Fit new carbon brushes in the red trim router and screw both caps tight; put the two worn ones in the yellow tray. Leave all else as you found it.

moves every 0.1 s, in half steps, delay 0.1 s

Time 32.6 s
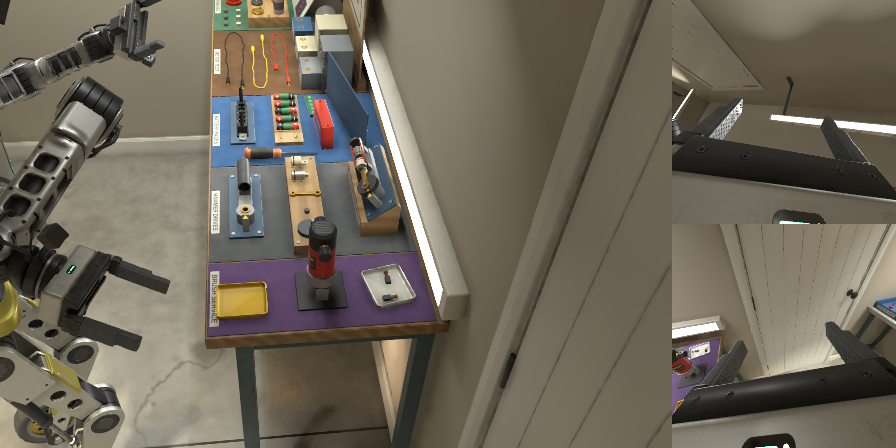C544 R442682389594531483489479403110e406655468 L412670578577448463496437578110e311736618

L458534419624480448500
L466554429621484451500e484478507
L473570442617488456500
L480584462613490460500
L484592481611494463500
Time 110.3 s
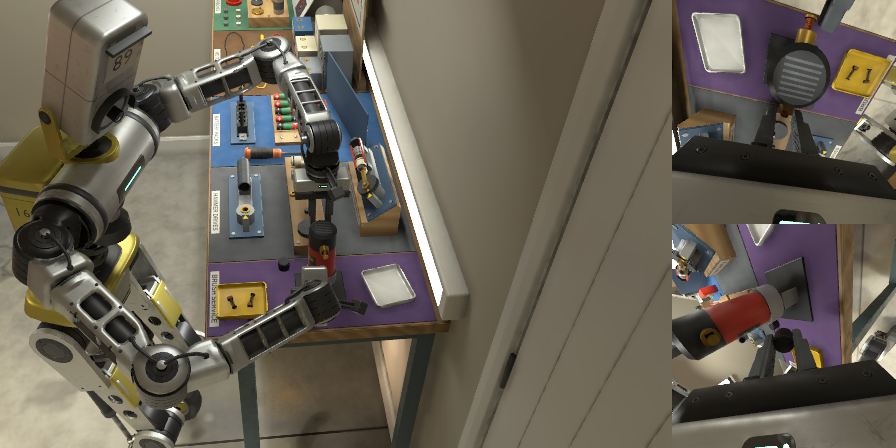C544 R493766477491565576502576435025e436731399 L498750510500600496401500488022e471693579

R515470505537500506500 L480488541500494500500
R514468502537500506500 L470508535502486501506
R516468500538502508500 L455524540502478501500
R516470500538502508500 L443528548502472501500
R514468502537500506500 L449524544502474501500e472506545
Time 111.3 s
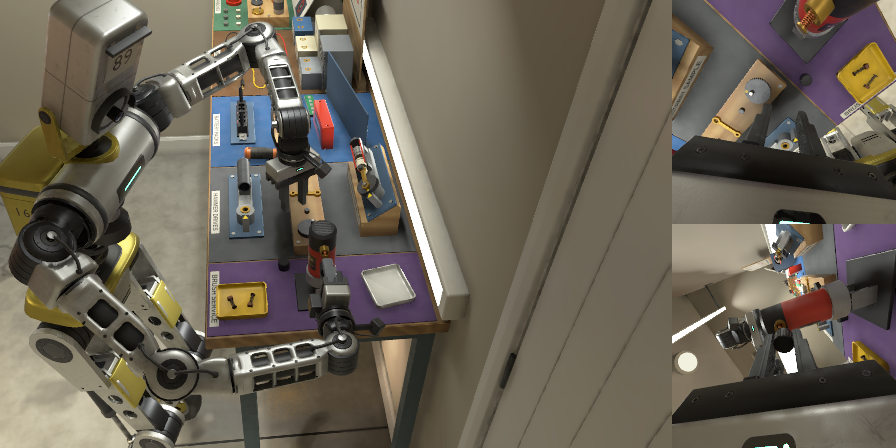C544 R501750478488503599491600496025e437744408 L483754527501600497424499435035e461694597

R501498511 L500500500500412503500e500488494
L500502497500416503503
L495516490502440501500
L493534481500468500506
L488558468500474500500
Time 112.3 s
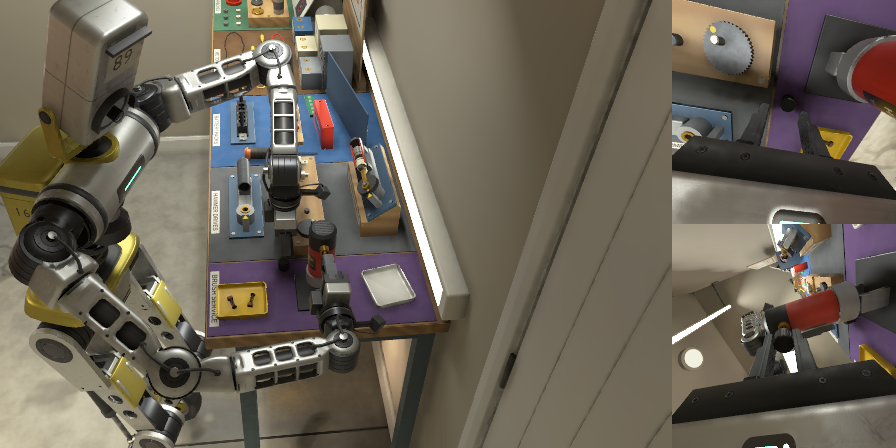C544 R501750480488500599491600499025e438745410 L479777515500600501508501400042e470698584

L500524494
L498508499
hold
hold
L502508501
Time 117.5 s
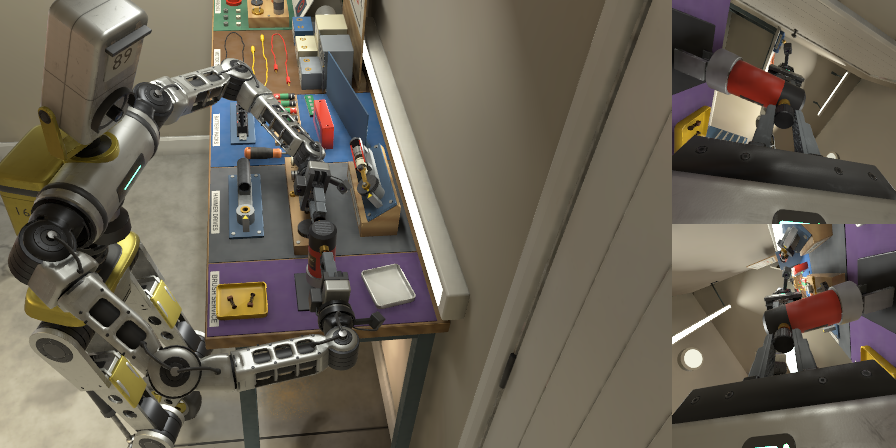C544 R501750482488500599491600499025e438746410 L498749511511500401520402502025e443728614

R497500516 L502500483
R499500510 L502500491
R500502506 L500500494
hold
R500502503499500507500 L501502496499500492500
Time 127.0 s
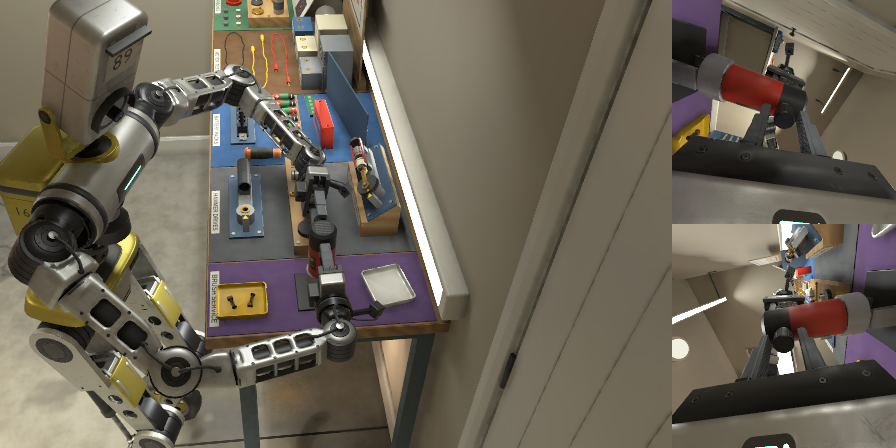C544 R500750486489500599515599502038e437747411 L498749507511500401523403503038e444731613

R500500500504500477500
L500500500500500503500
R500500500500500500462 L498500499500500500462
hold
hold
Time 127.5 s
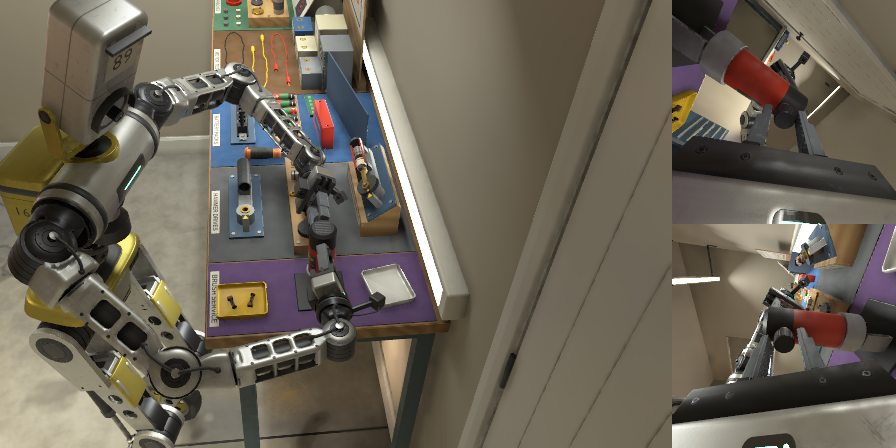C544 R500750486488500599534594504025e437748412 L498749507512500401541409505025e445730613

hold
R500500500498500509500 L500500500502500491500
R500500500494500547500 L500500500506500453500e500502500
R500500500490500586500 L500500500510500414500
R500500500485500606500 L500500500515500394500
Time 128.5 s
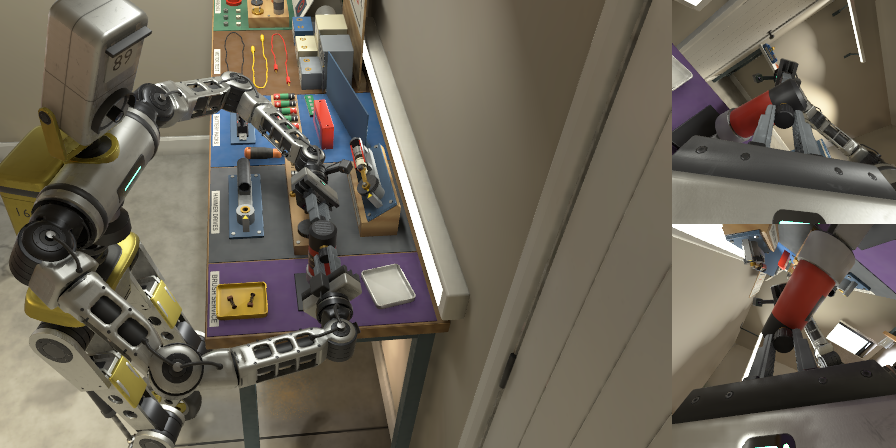C544 R500749486489500599421561491025e438743409 L498749507512500401426434491025e442735612

R500500500486500612500 L500500500514500391500
R500500500484498610500 L500500500516500390500
R500500500484498610500 L500500500514500388500e492522493
R500500500486500612500 L500500500513500390500
R500500500487500610500 L500500500514500391500
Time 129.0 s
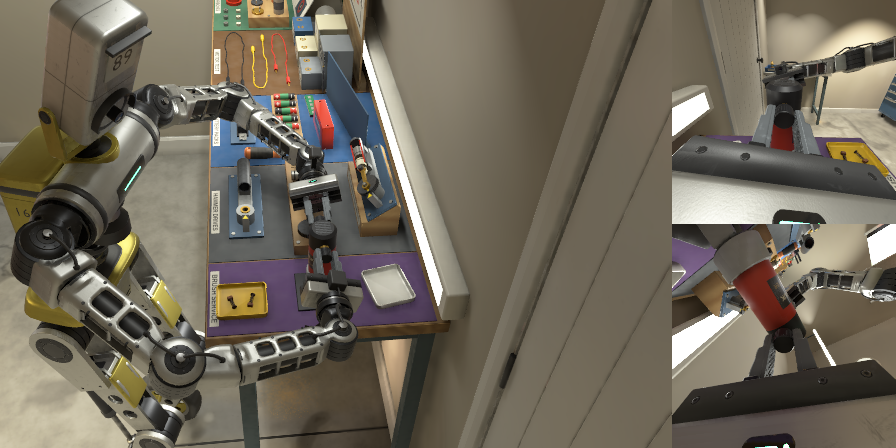C544 R500749486489500599408461490025e440738407 L498749507512500401406531489025e440742611

R500500500486500609500 L500500500514500391500
R500500500484500610500 L500500500513500390500
R500500500488500603500 L498500499513500395500
R500500500492500564500 L500500500508500436500
L500500500503500479500
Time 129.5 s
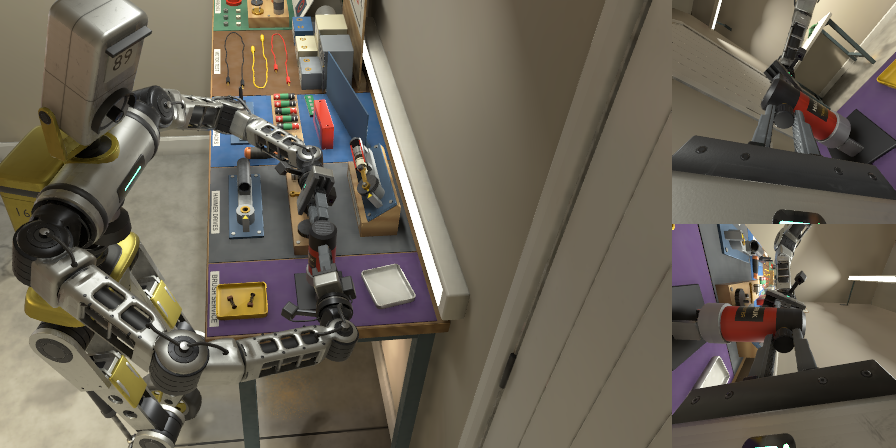C544 R500749486489500599480402498025e441732406 L498749507512500401473596497025e437750608

R500500500499500504500
L500500500500500500500
hold
R500500500501500498513 L500500500500500500513
hold
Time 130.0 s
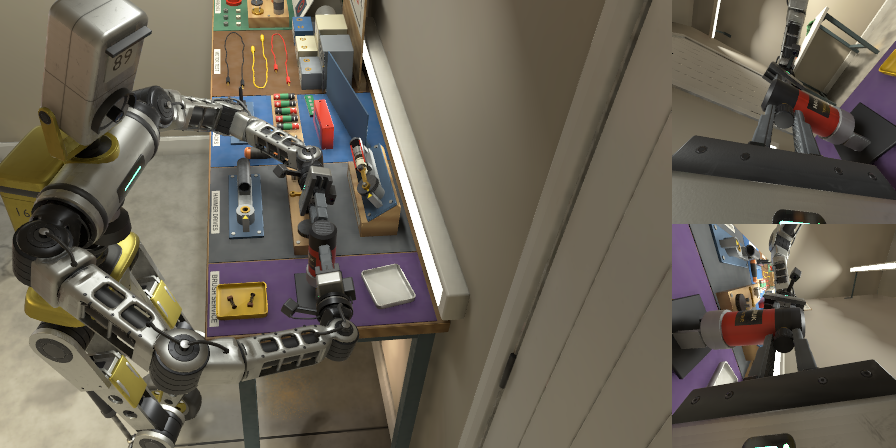C544 R500749486489500599485401498030e442732406 L498749507512500401476597497025e436751607

hold
hold
R500500500501500493500 L500500500499500507500
R500500500505500454500 L500500500495500546500
R500500500510500414500 L500500500488500587500
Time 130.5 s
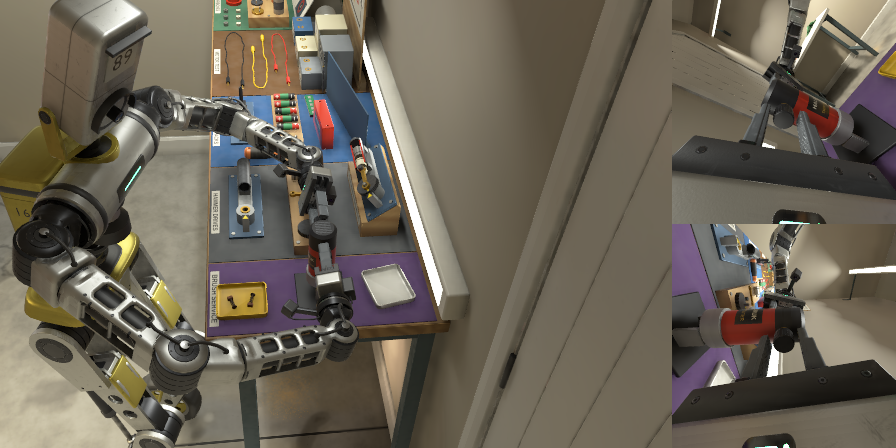C544 R500749486489500599478402497038e441732406 L498749507512500401470595497038e436751607

R499502502515500394500 L500500500485500606500
R500500500513500390500 L500500500486500609500
R500500500513500390500 L500500500487500610500
R500500500514500388500 L500500500486500612500e514466512
R500500500514500388500e496514505 L500500500484500610500
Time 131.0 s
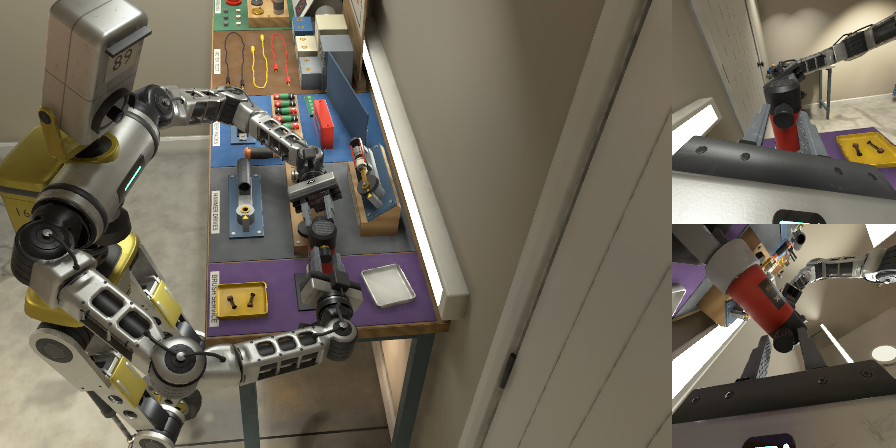C544 R500749486489500599407465489038e440737407 L498749507512500401404527489038e439744610

R500500500513500390500 L500500500486500609500
R500500500514500391500 L499500502487500610500
R500502500516498390500 L500500500487500610500
R500500500514500388500 L500500500486500609500
R500500500513500390500 L500500500486500609500
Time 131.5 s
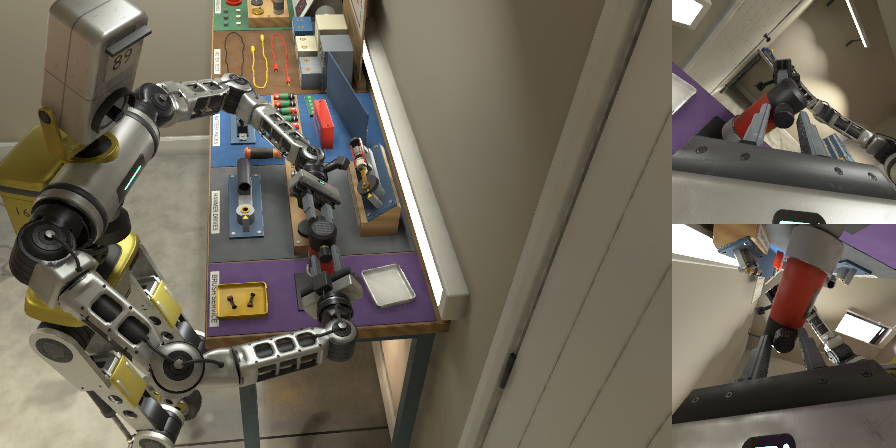C544 R500750486488500599423564491038e439742409 L498749506511500401429430492038e442737612

R500500500514500391500 L500500500486500612500
R500500500516500390500 L500500500486500612500
R500500500516500390500 L500500500487500610500
R500498500512500397500 L500500500486500602500
R500500500508500436500 L500500500492500564500
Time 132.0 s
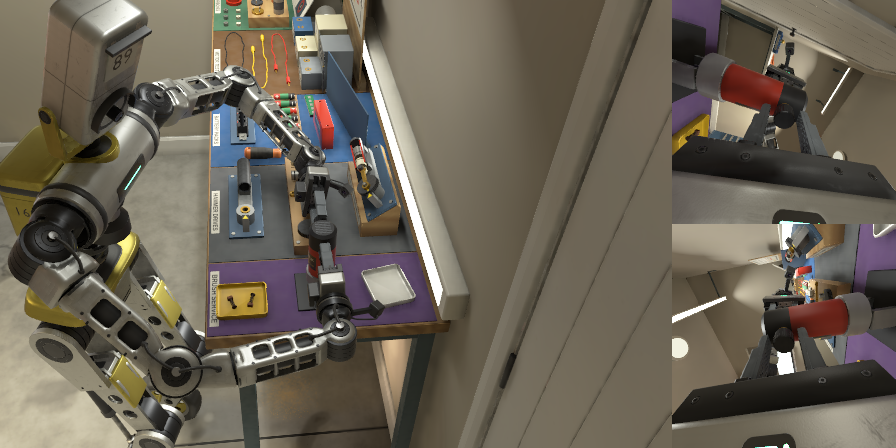C544 R500749486488500599515599502038e438747412 L498749507511500401523403502038e444731612

R500500500504500477500
L500500500500500503500
R500500500500500500462 L500502500500500500462
L500500500
hold
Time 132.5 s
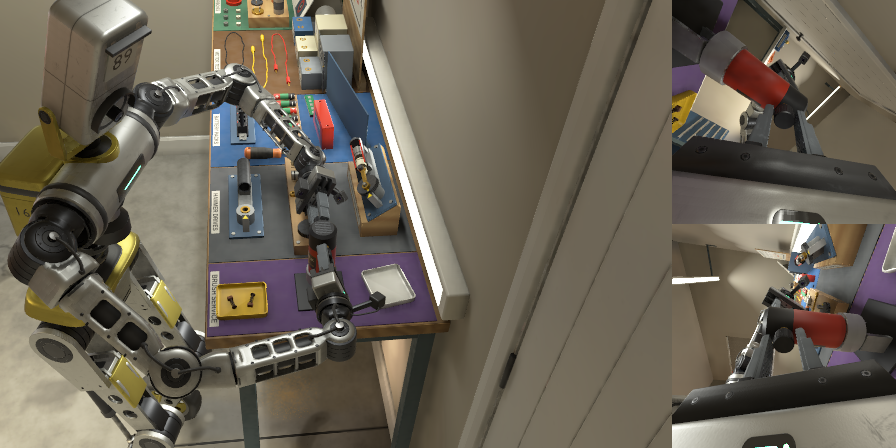C544 R500749486488500599534594504025e437748413 L498749507512500401541409505025e445730613

hold
R500500500499500507500 L500500500499500492500
R500500500495500546500 L498500499505500454500e500502500
R500500500488500587500 L498500499512500413500
R500500500487500607500 L498500499513500393500
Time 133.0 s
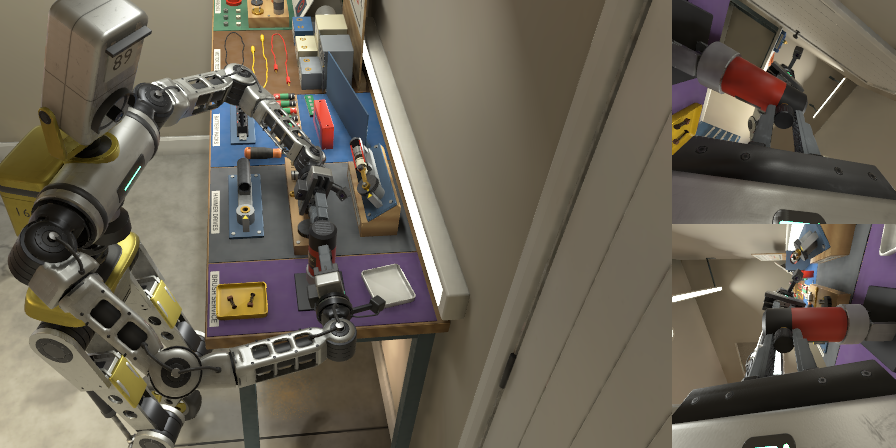C544 R500749486488500599511599501025e437748412 L498749507512500401519402502025e445730613

R500500500487500610500 L498500499513500390500
R500500500484500610500 L498500499514500391500
R500500500484500610500 L498500499516500390500
R500500500484500610500 L498500499514500388500
R500500500484500610500 L498502499514500388500e493520496
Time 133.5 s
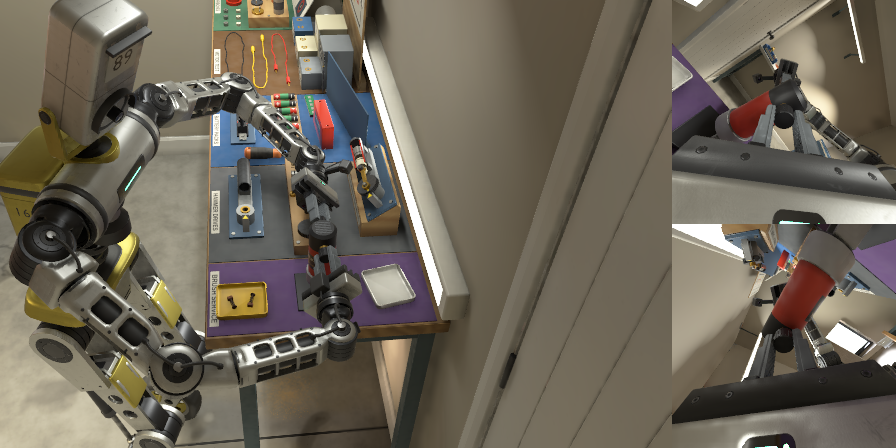C544 R500749486488500599421560491025e438744410 L498749507512500401426433491025e442736612

R500500500484500610500 L498502499516500390500
R500500500484500610500 L500502500514500391500
R500500500484500610500e507474492 L500502500514500391500
R500500500484500610500 L500502500516500390500
R500500500486500609500 L500502500514500388500
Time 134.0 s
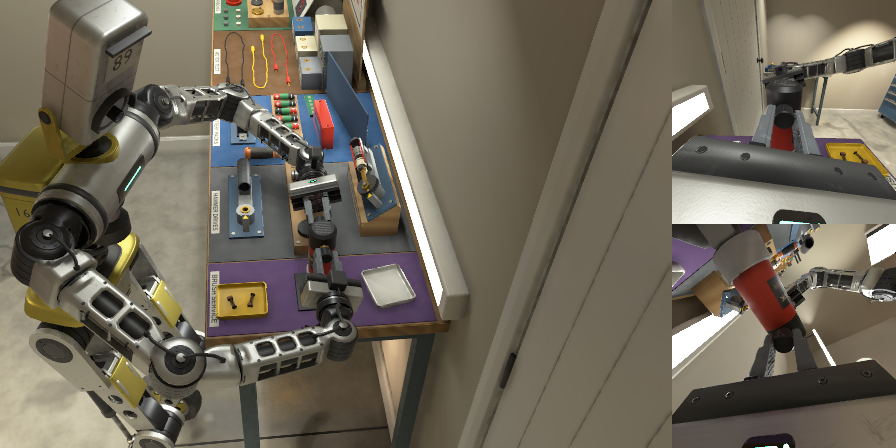C544 R500749486489500599408462489025e440738407 L498749507512500401405530489025e440742611

R500500500486500609500 L500502500516500390500
R500500500484500610500 L500502500516500390500
R500500500485500603500 L500500500514500398500
R500500500491500566500 L500500500508500436500
hold
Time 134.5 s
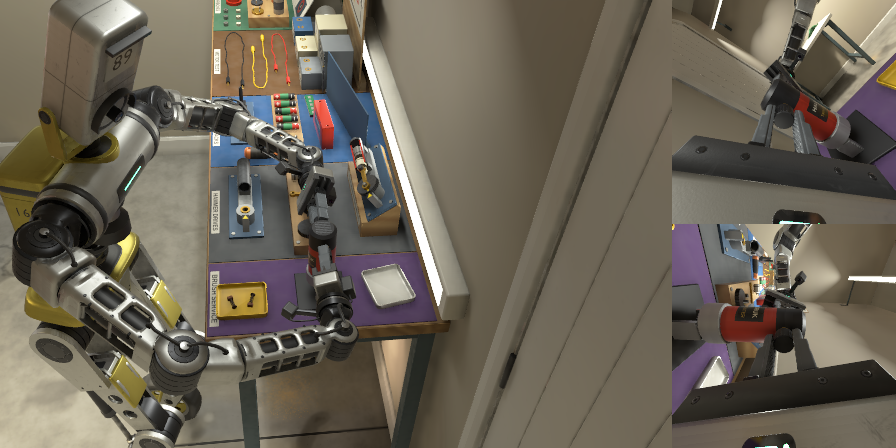C544 R500749486489500599480402498025e441732406 L498749506511500401472596497025e436751607

hold
L500500500500500500500
R500500500500500500513 L500500500500500500513
hold
hold
L500500500
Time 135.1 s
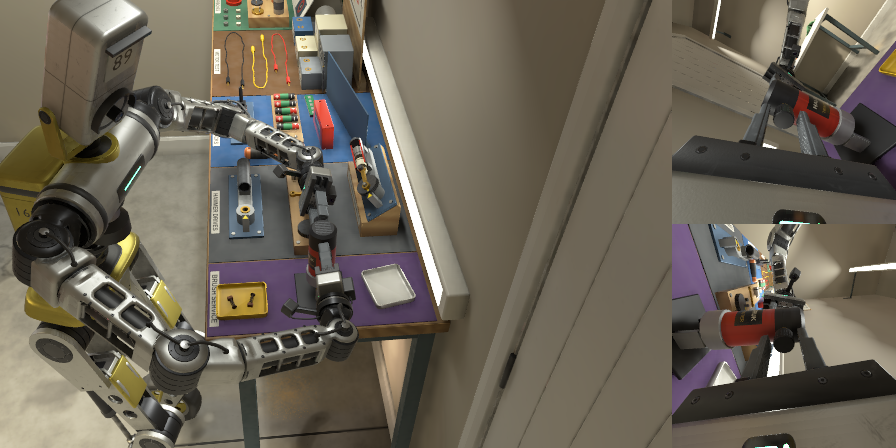C544 R500749486489500599484401498038e441732406 L498749506511500401476597497038e436752607

R500500500499500492500 L500500500499500507500
R500500500505500454500 L500500500495500546500
R500500500512500413500 L500500500488500587500
R500502500515498394500 L500500500485500606500
R500500500513500390500 L500500500487500610500
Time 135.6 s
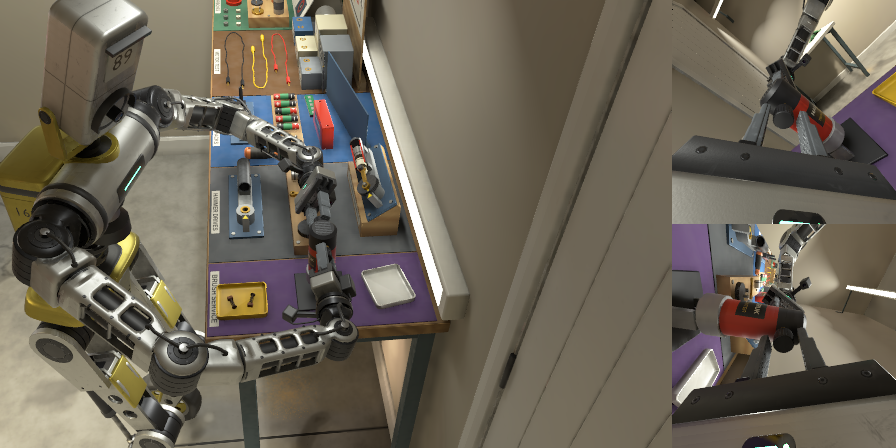C544 R500749486489500599453412495038e441734406 L498749506511500401446584494038e437750608

R499500502513500390500 L500500500487500610500
R500500500516500390500 L500500500486500609500e514466512
R500500500516500390500 L500500500486500609500
R500502500513500390500 L502500501487500610500
R500500500513500390500 L500500500486500612500
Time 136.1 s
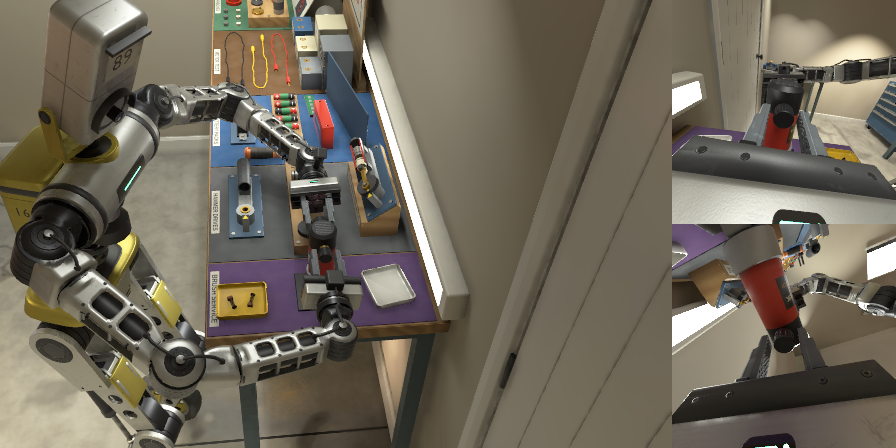C544 R500750486489500599401496489038e439740408 L498749506512500401401496488038e440741611

R500500500516500390500e498514506 L500500500486500612500
R500500500516500390500 L500500500486500609500
R500498500513500390500 L500500500486500609500
R499500502513500390500 L500500500487500610500
R499502502516500390500 L500500500487500610500
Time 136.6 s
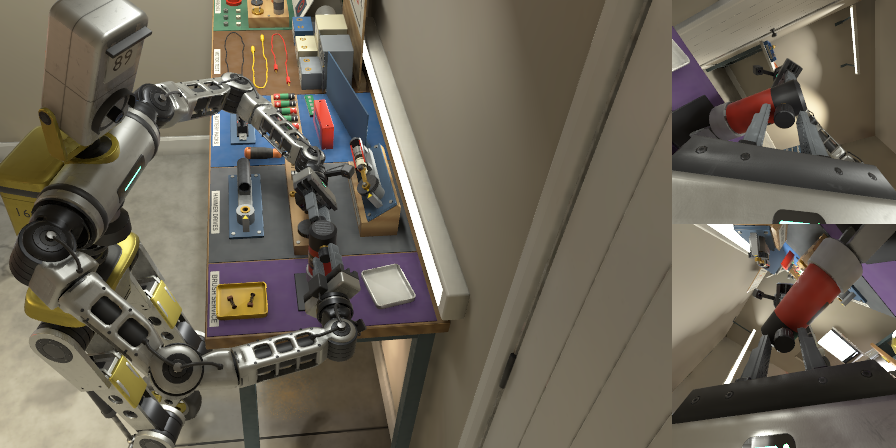C544 R500749486488500599446584494038e438744410 L498749506511500401453412495038e443735612

R500500500516500390500 L500500500487500610500e511472502
R501500498514500398500 L500500500486500602500
R500500500508500436500 L500500500492500564500
R500500500502500476500 L500500500498500524500
R500500500
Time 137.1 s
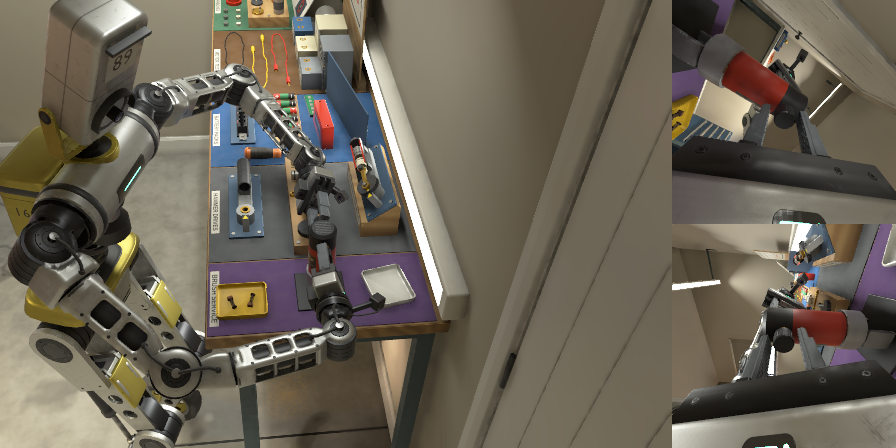C544 R500750486488500599532595504038e437748413 L498750506511500401540408504038e445730612

R500500500500500500462 L500500500498500499462
hold
hold
hold
R500500500499500510500 L500500500502500491500
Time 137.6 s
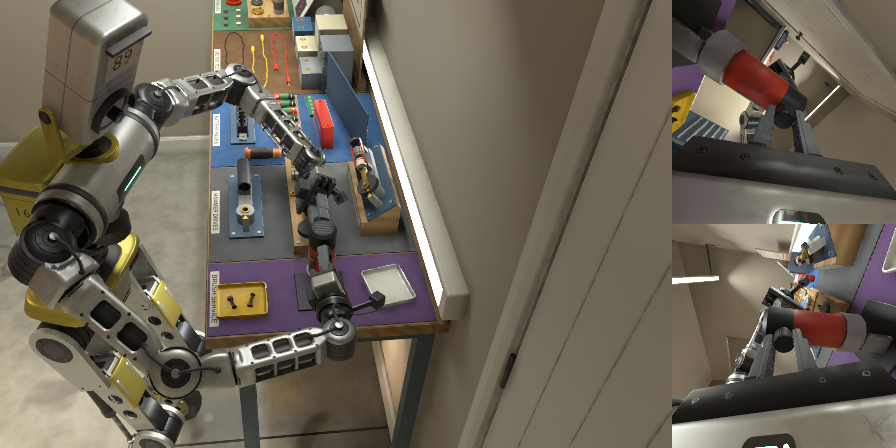C544 R500750486488500599534594504025e437748412 L498749506511500401541409505025e445730612

R500500500494500547500 L500500500508500454500
R500500500490500586500 L500500500510500414500
R500500500487500605500 L500500500515500394500
R502500501486500609500 L500500500516500390500
R502500501486500612500 L500500500513500390500
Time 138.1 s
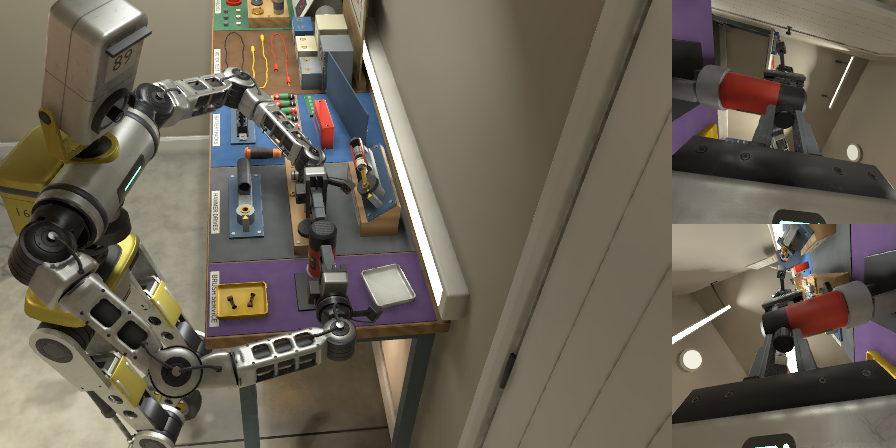C544 R500749486488500599481598498025e438746411 L498749506511500401489401498025e444733612

R500500500486500612500 L500500500513500390500
R500500500484500610500 L500500500516500390500e493518496
R500500500484500610500 L500500500516500390500
R500502500484500610500 L500500500513500390500
R500502500484500610500 L500500500513500390500e491522495
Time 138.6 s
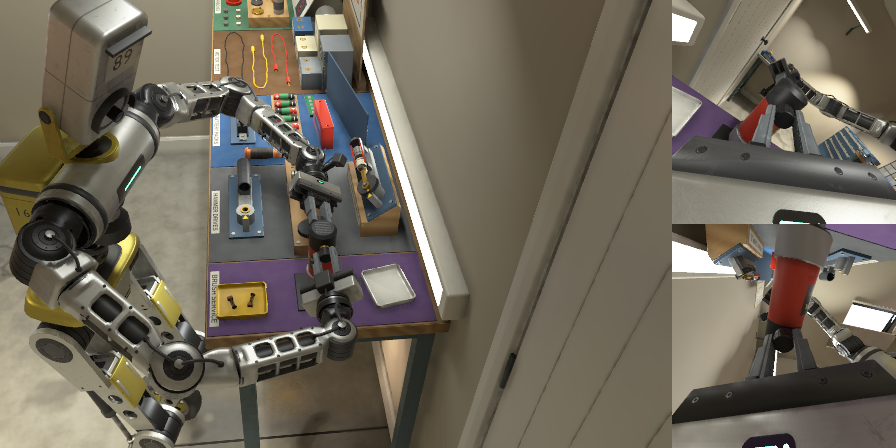C544 R500749486488500599406533489025e439741409 L498749506511500401409460490025e441739611

R500502500484500610500 L500500500514500391500
R500502500484500610500 L500500500513500390500
R500502500484500610500 L500500500513500390500
R500502500484500610500 L500500500514500388500
R500502500484500610500 L500500500513500390500
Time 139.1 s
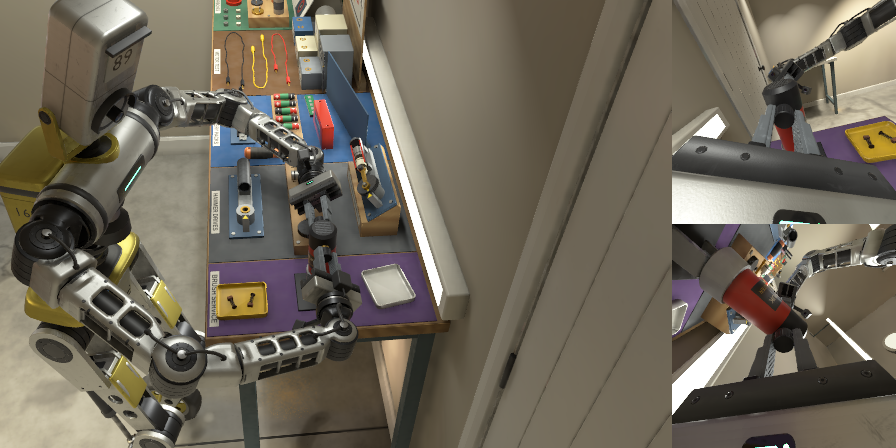C544 R500749486489500599424435491025e440736407 L498749506511500401419558491025e438747609

R500500500485500603500 L500500500514500398500e489526488
R500500500491500566500 L500500500508500436500
hold
hold
L500500500500500500500
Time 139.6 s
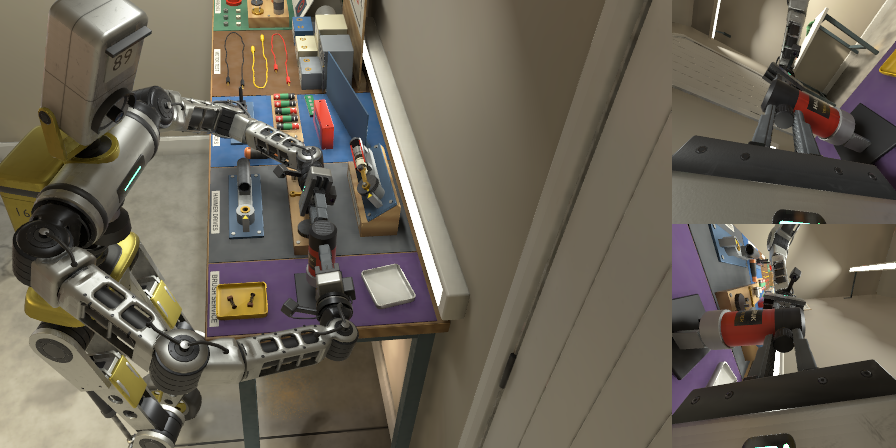C544 R500749486489500599485401498025e441732406 L498749506511500401476597497025e436752606

R500500500498498499513 L500500500500500500513
hold
R499500502500500500500
hold
R500500500501500493500 L500500500499500507500
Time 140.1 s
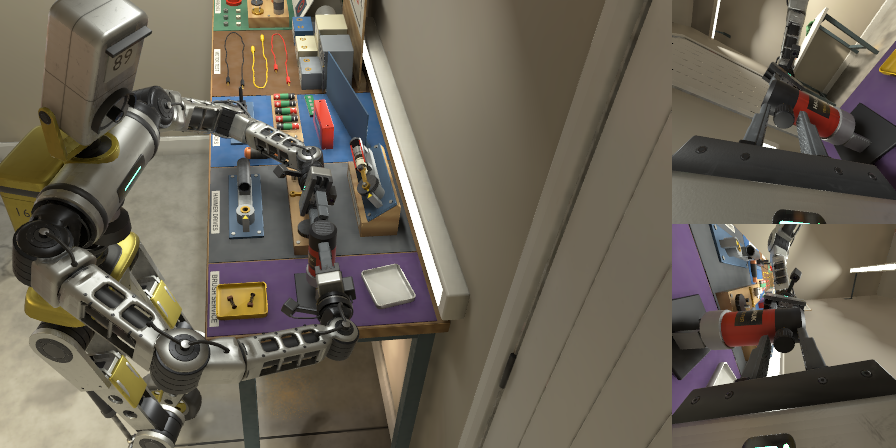C544 R500750487489500599485401498038e442732406 L498749506511500401476597497038e436752606

R501500498505500454500 L500500500495500546500
R500500500512500413500 L500500500488500587500
R499500502515500394500 L500500500485500606500
R500500500513500390500 L500500500486500609500e513464516
R500500500514500388500 L500500500487500610500
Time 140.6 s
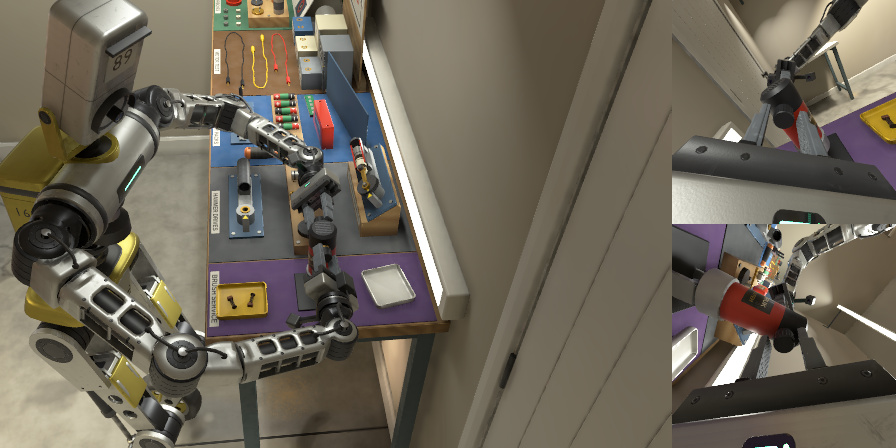C544 R500750487489500599429430492038e441735407 L498749506511500401423563491038e437748608

R500500500516500390500 L500500500487500610500
R500500500514500391500 L500500500486500612500
R500500500513500390500e496512505 L500500500486500612500
R500500500514500388500 L500500500486500609500
R500500500514500388500 L500500500486500609500
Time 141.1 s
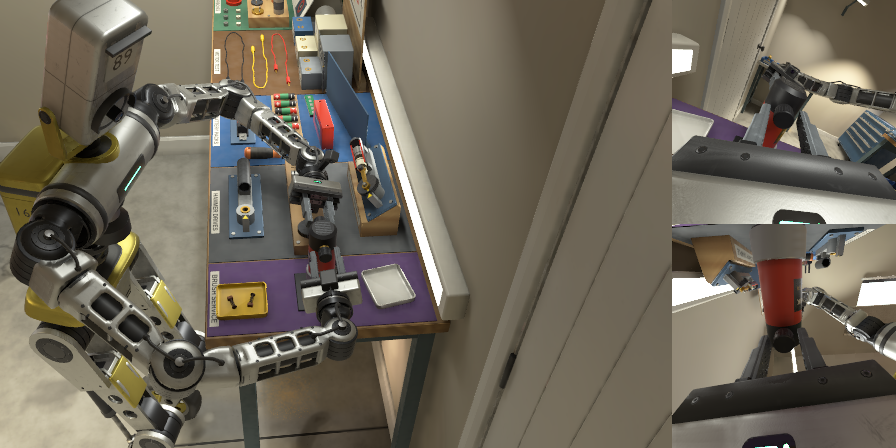C544 R500749487488500599404527489038e439740408 L498749506511500401407465489038e441740611

R500502500513500390500 L500500500487500610500
R500500500514500391500 L500500500487500610500
R500500500516500390500 L500500500487500610500
R500500500514500388500 L500500500486500609500
R500500500514500388500 L500500500486500609500
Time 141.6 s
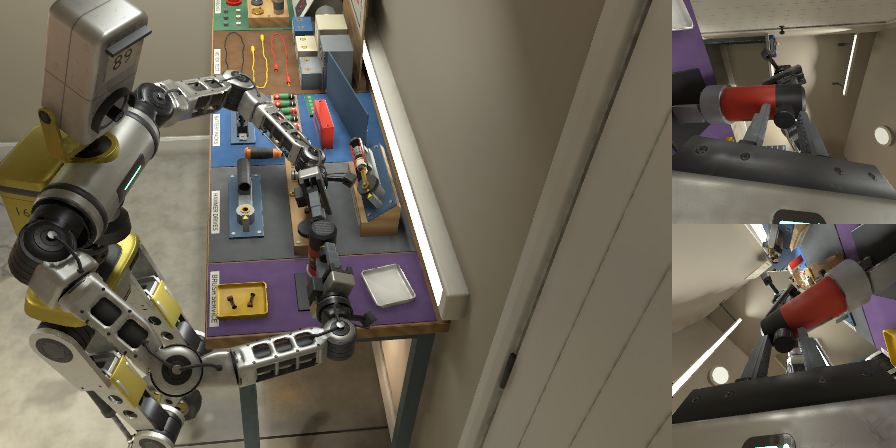C544 R500750486489500599475597497038e438746411 L498749506511500401482402498038e443734612

R499500502514500398500 L500500500488500603500e510472503
R500502500508500436500 L500500500492500564500
L500500500496500523500
R500498500
R500498500500500500462 L500500500500500500462
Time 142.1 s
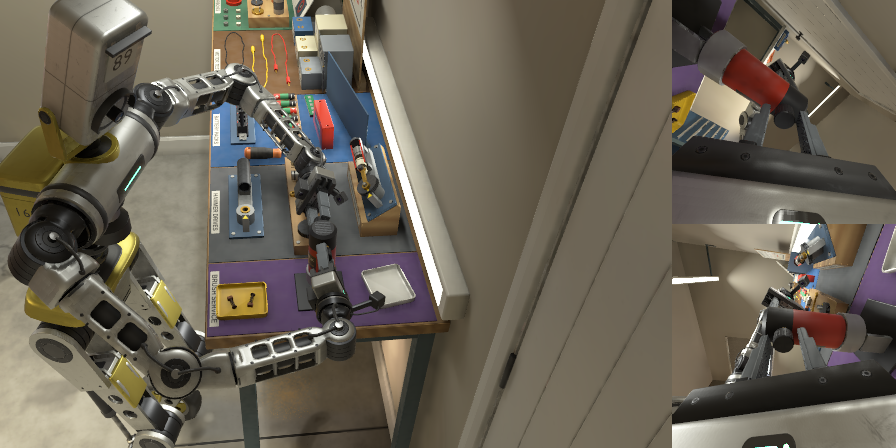C544 R500750486489500599534594504038e437749413 L498749506511500401541409505038e445730612

R500500500
hold
hold
R500500500499500507500 L500500500502500491500
R500500500495500546500 L500500500508500454500
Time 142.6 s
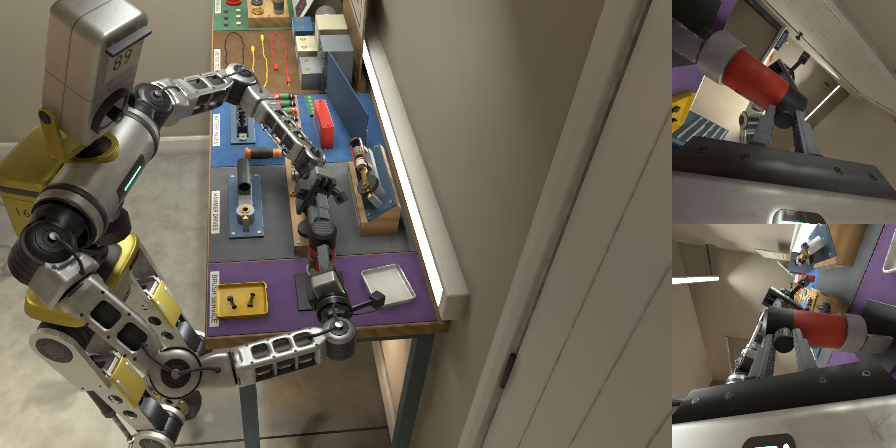C544 R500749487488500599534594504025e437749413 L498749506511500401540409505025e445730612

R500500500488500587500 L500500500512500413500
R500500500487500607500 L500500500515500394500
R500500500486500612500 L500500500514500391500
R500500500484500610500 L500500500513500390500
R500500500486500609500 L500500500514500388500
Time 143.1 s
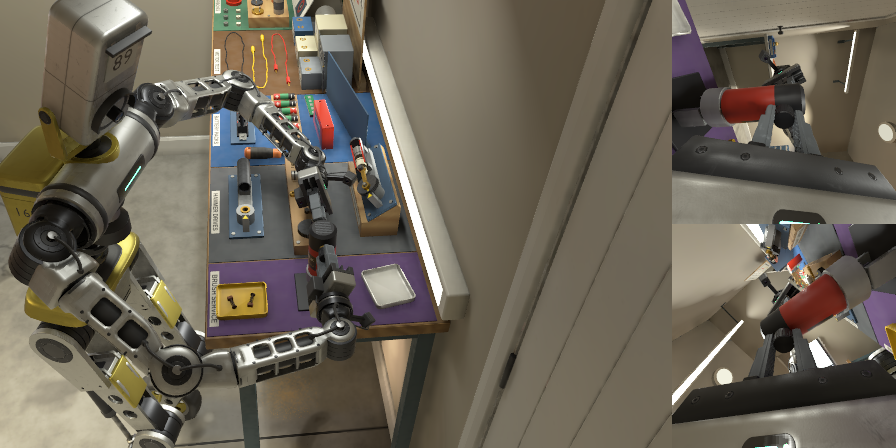C544 R500749487488500599452587494025e438746411 L498749506511500401459409495025e443734612

R500500500484500610500 L500500500516500390500
R500500500484500610500 L500500500514498391500e491518498
R500500500486500612500 L500500500513498390500
R500500500486500612500 L500500500514500388500
R500500500484500610500 L500500500516500390500
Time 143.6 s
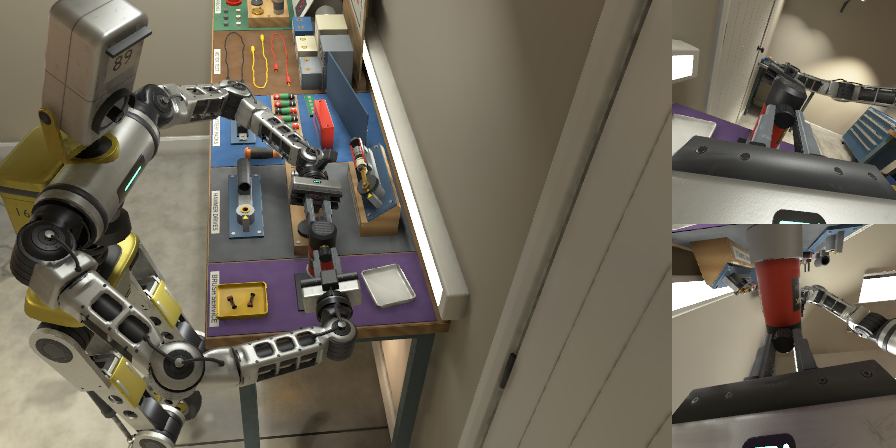C544 R500749487489500599401502489025e439741408 L498749506511500401401490489025e441740611

R500500500486500609500e508472494 L500500500514498391500
R500500500486500609500 L500500500513498390500
R500500500484500610500 L500500500514500388500
R500500500486500612500 L500500500514500388500e489528488
R500500500487500605500 L500500500513500395500
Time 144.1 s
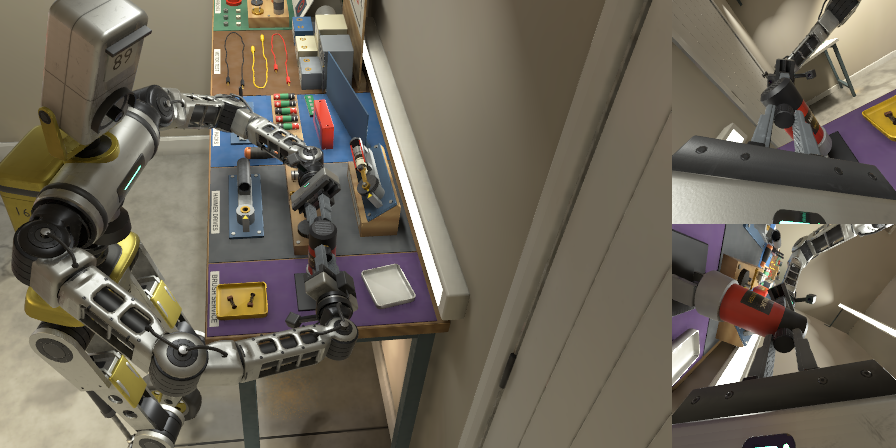C544 R500749487489500599447416494026e441734406 L498749506511500401440580493026e437749608

R500500500492500567500 L498500499509500434500
R500500500498500527500 L500500500504500474500
R499500502499500507500 L500500500500500494500
hold
R500500500499500502525 L500500500500500500525
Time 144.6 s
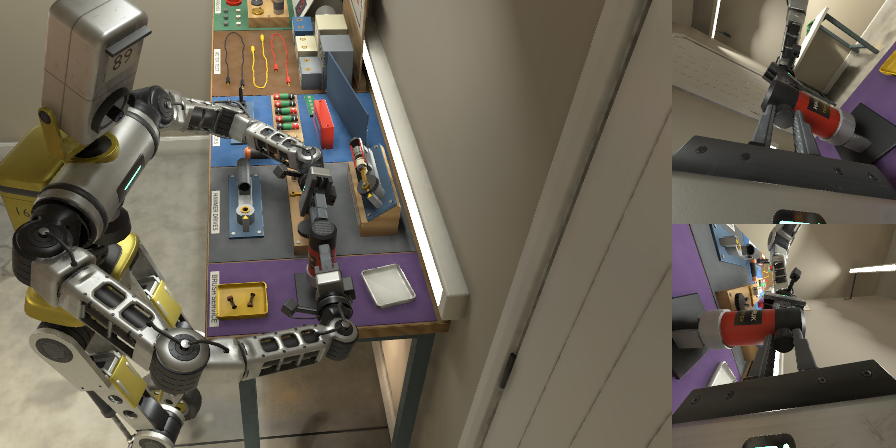C544 R500749487489500599483401498025e442732406 L498749506512500401476597497025e436752606

hold
R500500500
hold
R501500496 L499500504
R504500477 L496500523
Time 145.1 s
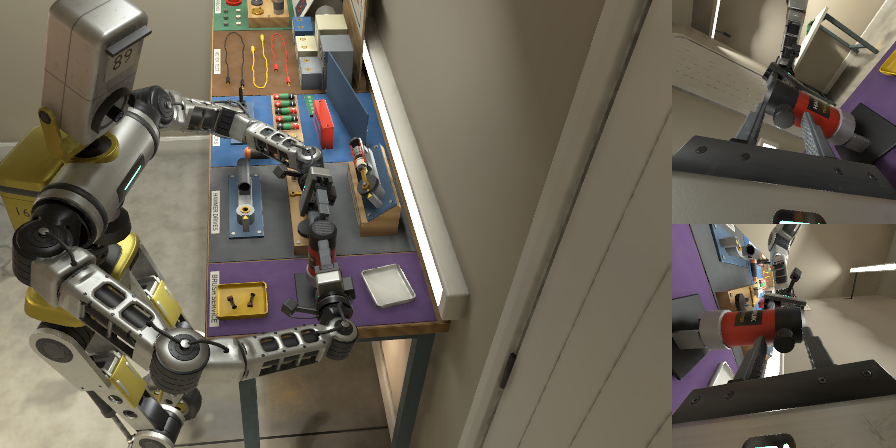C544 R500750487489500599484401498050e442731406 L498749506512500401476597497050e436752606

R504498459500500500510 L493498542500500500511e474500515
R500488457 L489490541e473498516
R492478464500500500512 L484478531500500500509e476492519
R484464460 L476462534e471482525
R479454453 L468454541e462480528
